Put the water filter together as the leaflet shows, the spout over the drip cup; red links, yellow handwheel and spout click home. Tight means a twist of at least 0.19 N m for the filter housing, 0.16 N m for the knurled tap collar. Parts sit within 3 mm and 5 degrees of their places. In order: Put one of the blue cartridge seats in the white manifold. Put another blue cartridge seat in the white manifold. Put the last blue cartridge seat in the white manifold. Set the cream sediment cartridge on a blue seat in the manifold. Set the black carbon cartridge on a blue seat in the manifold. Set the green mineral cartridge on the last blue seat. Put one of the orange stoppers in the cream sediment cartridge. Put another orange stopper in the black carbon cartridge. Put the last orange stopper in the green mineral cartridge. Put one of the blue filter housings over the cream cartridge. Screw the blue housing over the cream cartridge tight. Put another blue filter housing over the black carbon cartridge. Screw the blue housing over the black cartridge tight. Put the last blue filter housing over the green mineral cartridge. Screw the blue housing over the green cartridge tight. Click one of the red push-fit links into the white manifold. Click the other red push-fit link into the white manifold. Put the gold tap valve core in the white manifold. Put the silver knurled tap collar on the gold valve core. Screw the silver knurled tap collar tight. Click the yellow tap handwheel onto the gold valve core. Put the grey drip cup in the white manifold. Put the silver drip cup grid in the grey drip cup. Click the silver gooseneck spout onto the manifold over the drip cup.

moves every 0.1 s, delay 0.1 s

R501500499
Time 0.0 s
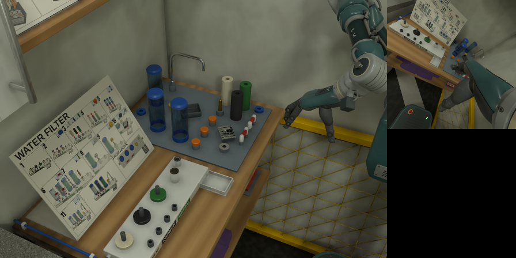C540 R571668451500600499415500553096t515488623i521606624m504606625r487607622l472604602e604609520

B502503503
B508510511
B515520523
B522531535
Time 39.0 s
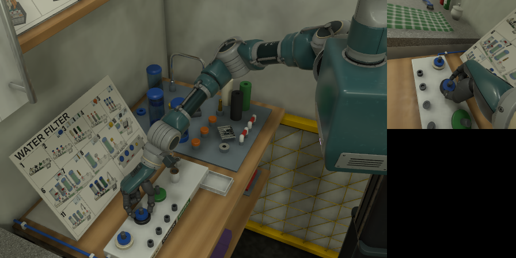C540 R459725435511595471407500464020t515521625i515569625m507544565r490542558l479541552e528651516

R502465502501500500500t500493500i500509500m500499504r500500502l500499502e498479511
R504458506502500500500t500489500i500513500m500500506r500500504l500498503
R507456516503500501500t500492500m499500506l500499502
R511460528504500502500m499500505r500500503l500500502
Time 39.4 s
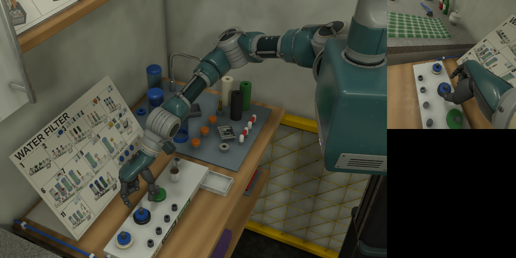C540 R460710437511596472407500464034t515513625i515580625m507544569r490542561l478540555e529641522

R514470539506499502500l500500502
R516481545507498503500m500500502r500500502
R516488548508497503500r500500502l500500502
R515491550508497503500m500500501e532479522
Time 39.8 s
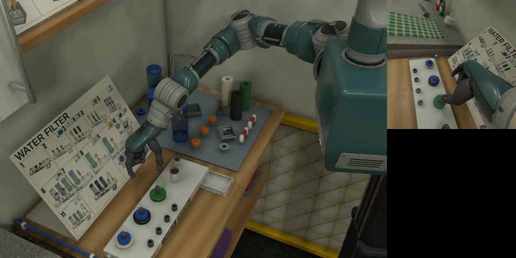C540 R464699452507598480407499463038t515510625i515583625m506543573r490542563l478540557e538635531

R513491550508497503500r500499501l501500502
R512491550508497504500r500499501
R510491551508497504500
R508491552508498504500r500499501l500499501
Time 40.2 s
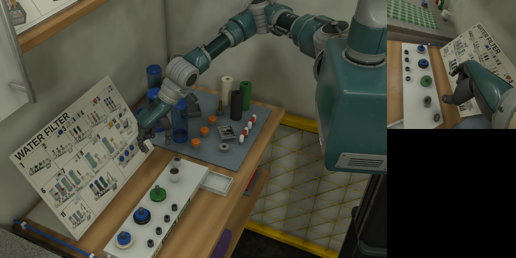C540 R469696474502600491409499459038t515510625i515583625m506543574r490541565l479540559e552627539

R505491551508498504500
R503491551508497504500
R500491552508497504500
R497491552508497505500
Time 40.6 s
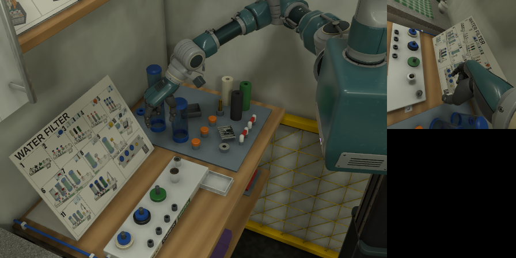C540 R471692500496600504411498455038t515510625i515583625m506543574r490540566l479539560e567622544

R493491551508498505500
R490491550508498504500
R485491549508498504500e498497500
R482491549508497505500e493498499
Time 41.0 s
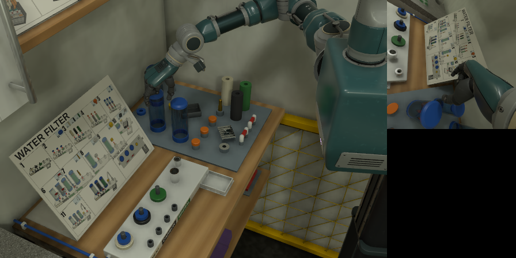C540 R467688522489598514413498451038t515510625i515583625m506543574r490540566l478539560e570620545

R479491547508497505500e490498499
R479492547508498505500e486501498
R478496546508498505500e483505497
R479504546507498505500e479508495
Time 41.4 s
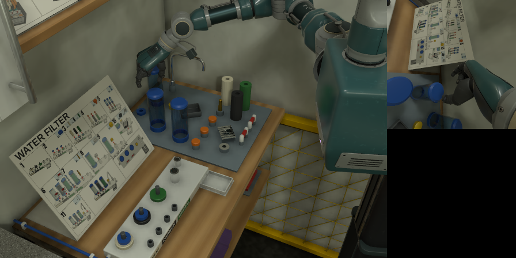C540 R459685541483596523415497448038t515510625i515583625m506543574r490540566l479539560e566620544

R481518540507498505500e478515493
R485532532506499504500e477522491
R491544520504499503500e479525490
R496547510
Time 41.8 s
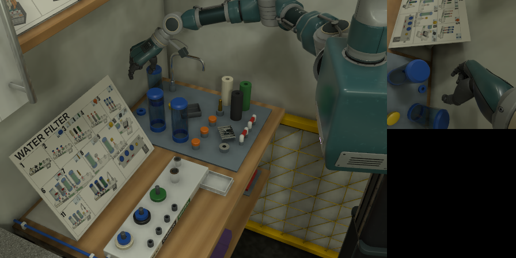C540 R450694560476592531416496446038t515510625i515583625m506543574r490540566l479539560e555628541

R499542502
R501534499
R502523498501500500500
R502515498
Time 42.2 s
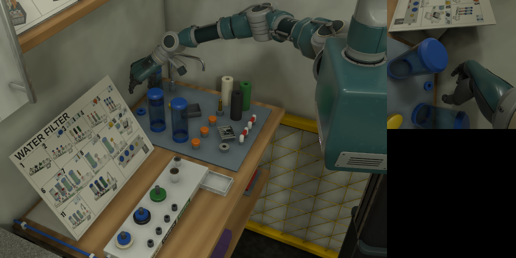C540 R449711562475592531417496445038t515510625i515583625m506543574r490540566l479539560e551636537

R501506498
hold
hold
hold
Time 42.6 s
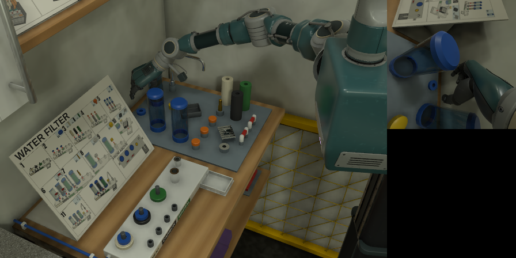C540 R449714562475591532417497445038t515510625i515583625m506543574r490540566l479539560e551637537

hold
hold
R501497498
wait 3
R501501498
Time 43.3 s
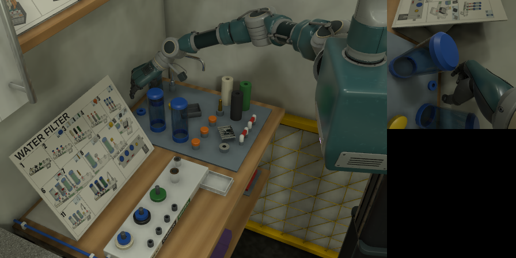C540 R449714562475591532417497445038t515510625i515583625m506543574r490540566l479539560e551637537

R501507498e498509499
R501516497e498518500
R501522498e499525499
R501522499e499526499
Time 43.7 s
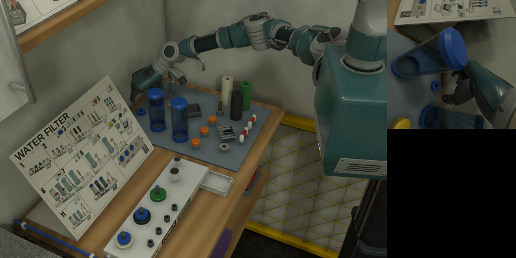C540 R449720561475591532417496445038t515510625i515583625m506543574r490540566l479539560e550643537

R502519499e499523499
R502512498e499516499
hold
hold
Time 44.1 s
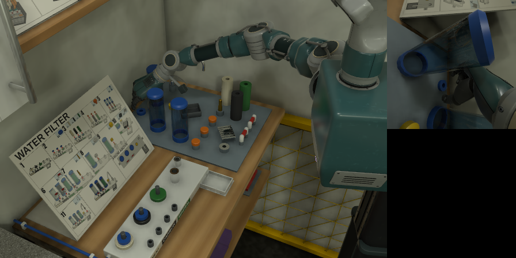C540 R449726561475591532417496445038t515510625i515583625m506543574r490540566l479539560e551649537

hold
hold
R499506500i500498500
R497513501t500504500i500495500
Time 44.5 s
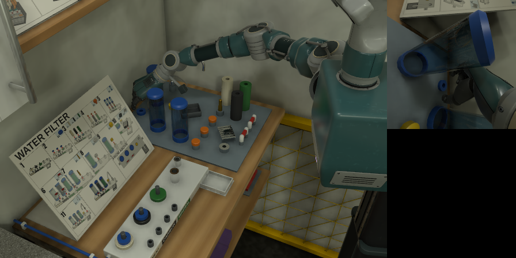C540 R449727562475591532417496445038t515510625i515583625m506543574r490540566l479539560e550650536

R496516501
R496514502i500496500
R498510502t500503500
R499507501i501497500
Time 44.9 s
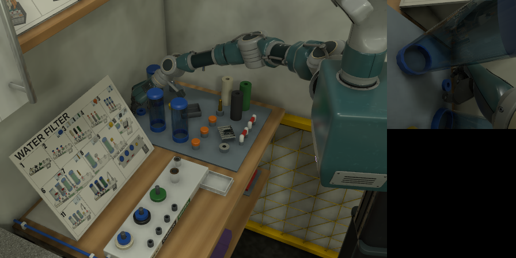C540 R447734563475592532417496445031t515514625i515578625m506543574r490540566l479539560e545655532

R501503500t500507499i501492499m500500498r500500498l500501498
Rt500501500i500499500m501500500r500501500l501500500
Rt500501500i499503500m500500501r500500501
Rr500500501l500500501
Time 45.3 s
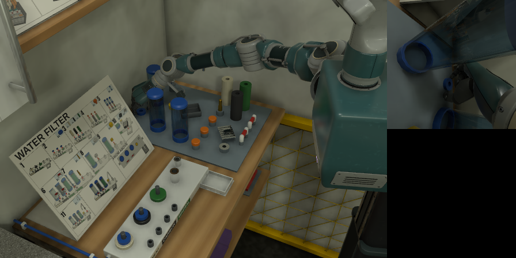C540 R447734563475591532416497445028t515516624i515575625m506543574r490540566l479539559e544656531

Rt501503500i500497500
R500500499t500505500
R500499499t500506500i500495500
Ri500495500
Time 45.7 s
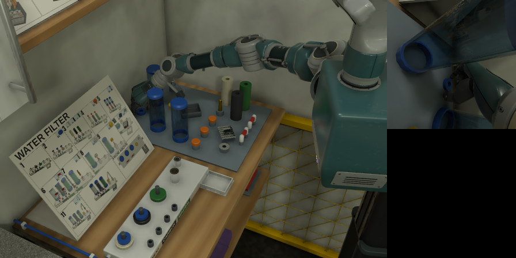C540 R447734564476591532416497445026t514518624i515573625m506543574r490540566l478539560e544656531

Rt501505500i500495500
Rt501505500i500495500
Rt501506500i500495500
Rt501506500i500495500
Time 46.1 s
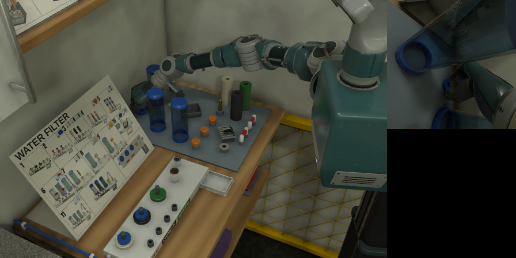C540 R446734564475591532417497445019t514522625i515568626m506543574r490540566l478539560e544656531

Rt501504499i500497499
Rt502509498i501492498m500500498r500500498l501500498
Rt503514496i502487496m500500497r500500497
Rt502511498i501491498m500500497r500500497l501500497
Rt501506499i500495499m500500497r500500497
R502497498m500500497r500500497l500500497
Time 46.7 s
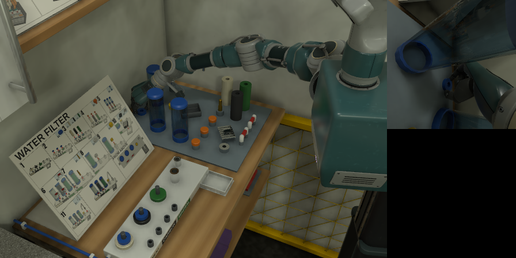C540 R446734564475591532417497445017t514523624i515567625m506544571r490540563l479539557e544656531

R502486498m500500497r500500497
R502472499m500500497r500500497l500500498
R502457499
R502447498i501494498m500500497r500501499l500501499e512470514
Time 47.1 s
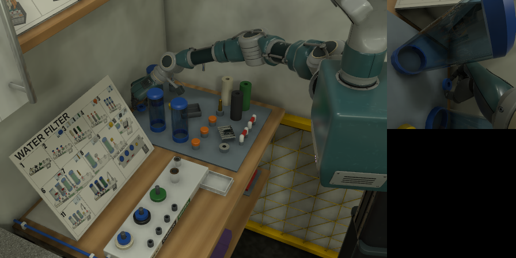C540 R446724564475591532417497445018t514523624i515567625m506544567r490540559l479539554e548650536

R501442498e511469512
R501441497e511472509
R502442493i501494499m500501500r499501499l500501499e513475507
R504444486500501500500
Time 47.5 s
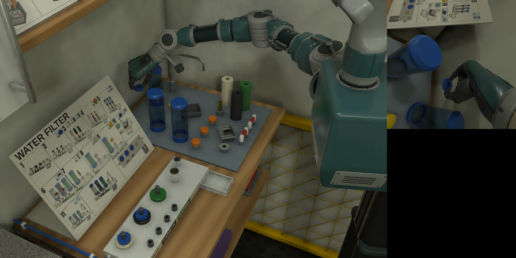C540 R446703563475591532416496445018t514523624i515567625m506544565r491541559l479540553e553640540

R507455472500503500500
R510468458500504500500
R511486448500505500500t501507499i501493499r500501500
R511500443499505500500t501509498i501491498m500500499r500501499
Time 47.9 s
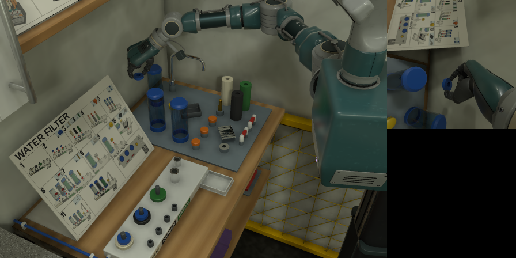C540 R449687551476591534414496449018t514523624i515567625m506544565r490541558l478541553e561631543

R512511442499505499500t501510498i501490497m500500498l500500499
R512513443499506499500t500511498i501489497r500501498l500501499
R512514443500506500500t501513498i502488497l500501499
R512514443500505500500t501514497i502486496e491504498
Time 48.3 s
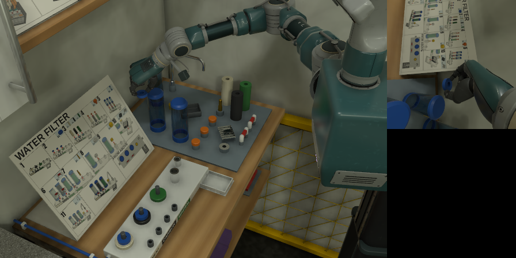C540 R455691524479591536410497457017t514523624i515566625m506544563r490543556l478542552e563632544

R512514443499505500500e485504496
R511513444499506500500m500501499
R511514443500506499500
R512514443500506499500
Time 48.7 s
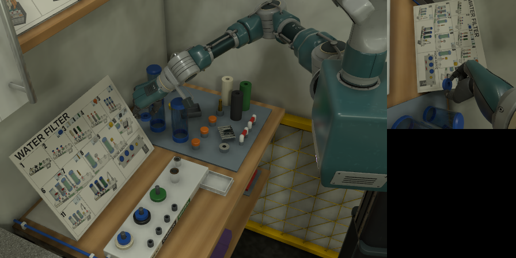C540 R459697504482591537407496463017t514524624i515566625m506545563r490543556l478542551e558634542

R512513444500505500500
R512513444500505500500
R512514444500506500500e464519479
R511514444500506500500e461518474
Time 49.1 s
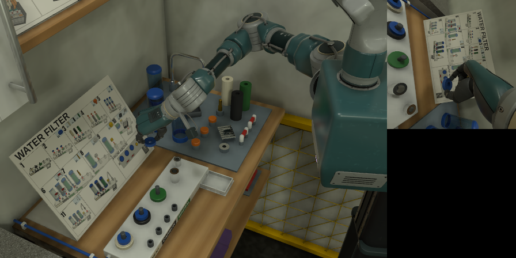C540 R464703478485591538404496472017t514524624i515566625m506545563r490543556l478542551e541643534

R511514445501505500500
R511514448501505500500
R509516458500504500500t501512497i502488497
R507517470500503500500t501513497i502487497
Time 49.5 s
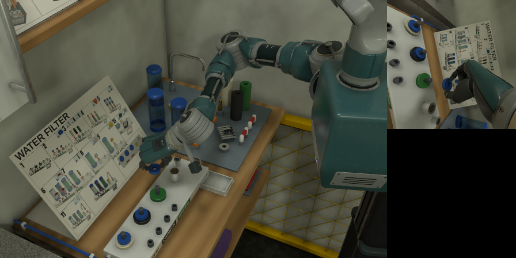C540 R468710457488591539402496479018t514523624i515567625m506545563r490543556l478542551e527652521

R504516484t501512497i502488497
R502513494t500507499i501493498e497505495
R501507499t500505499i500494498m500499501
Rm500499502r500500501l501499501
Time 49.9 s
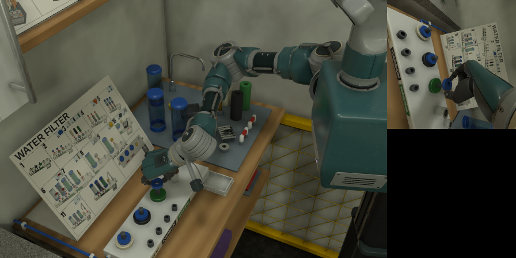C540 R469715453489591539402496480018t514523624i516567625m506545563r490543556l478542551e525655517

Rt501506499
Ri501494499
hold
hold
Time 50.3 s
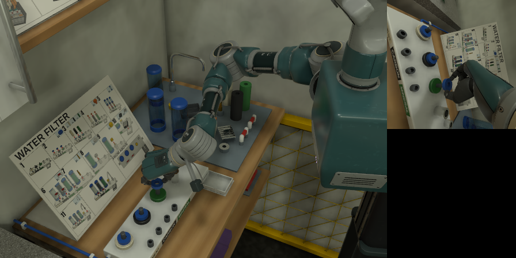C540 R469715453488591539402496480018t514523624i515567625m506544564r490543557l479541552e524655517

hold
R501500499
R501501500
hold
hold
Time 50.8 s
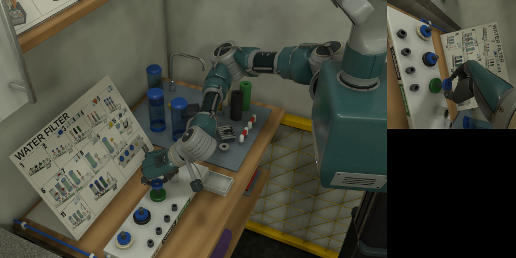C540 R469716453488591539402496480018t514523624i515567625m506544564r490543557l479541552e525655517

hold
R500504500
R500508502
R501510502
R501510500
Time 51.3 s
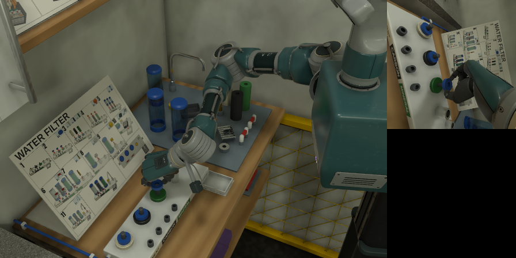C540 R469718454489591539402496480018t514523624i515567625m506544564r490543557l479541552e525656517

R501513498
R501516498
R501514499
R501510499
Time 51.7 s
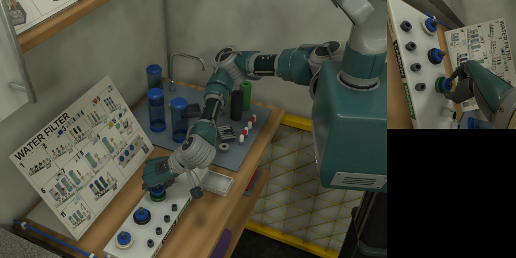C540 R469724454489591539402496480018t514523624i515567625m506544564r490543557l479541552e526660516

R501505499
hold
Rt500507499i501493499m500500501r500499500
Rt500509498i501492498m500501500
Rt500507499i501493499m500500499r500500499
